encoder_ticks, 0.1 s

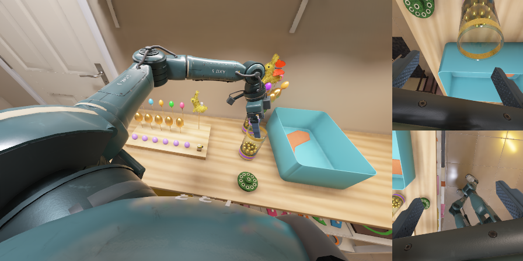R joints 153 58 -132 91 -60 105 -111, 409 -378 484, -1 0 -100, -70 -72 1, 110. L joints 93 32 -97 83 -74 63 -32, 547 75 253, 9 -41 -91, 98 19 0, 110. Torso joints 440. Base. Head 37 46. Camera 93 49 609, 56 42 -72, 60 -80 0
3791,2705,544,3083,1363,3240,788,110,3106,2415,944,2990,1204,2770,1683,110,440,0,0,2048,2470,2570

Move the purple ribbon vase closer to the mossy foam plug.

3791,2705,544,3083,1363,3240,788,110,3077,2404,949,2927,1213,2773,1613,110,440,0,0,2048,2469,2570
